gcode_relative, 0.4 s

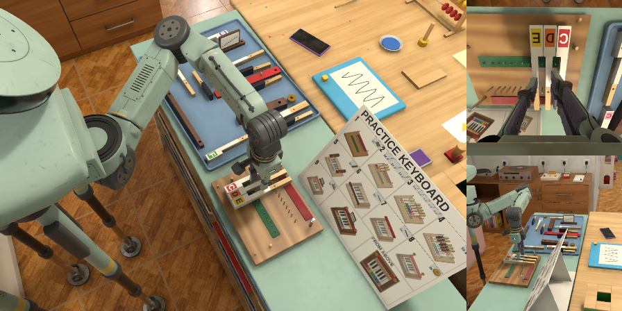R 577 -161 82, 1 0 -100, 0 100 0, 24. Base. Camera 293 -545 1012, 23 45 -86, 89 -46 0

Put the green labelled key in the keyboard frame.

G91 G1 X1.5 Y99.2 Z1.7 A0.0 B0.2 C2.3 S24.2
